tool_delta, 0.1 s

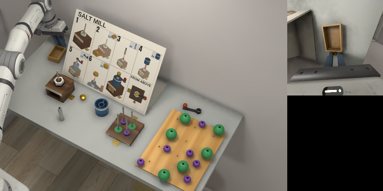R -331 1540 1462, 27 96 -12, -89 29 34, 12. Base. Camera 1563, 2 79 61, 100 -2 0

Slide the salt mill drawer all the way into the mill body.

R503500499500500500488 B500500500
